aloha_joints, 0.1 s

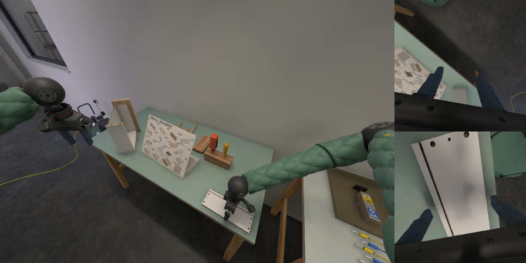R joints 83 45 -129 129 -126 61 -143, 465 -174 39, 0 0 -100, -85 53 0, 110. L joints 39 78 -27 127 90 -105 43, 560 467 422, 0 0 -100, 0 100 0, 62. Torso joints 831. Base. Camera 148 3 802, 78 0 -62, 0 -100 0
[0.675, 1.364, -0.466, 2.217, 1.567, -1.839, 0.753, 0.56, 1.446, 0.791, -2.246, 2.259, -2.192, 1.070, -2.490, 1.00, 0.831, 0.000, 0.000, 0.000]

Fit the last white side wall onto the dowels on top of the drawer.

[0.675, 1.364, -0.466, 2.217, 1.567, -1.839, 0.753, 0.56, 1.443, 0.790, -2.247, 2.256, -2.195, 1.068, -2.489, 1.00, 0.830, 0.000, 0.000, 0.000]
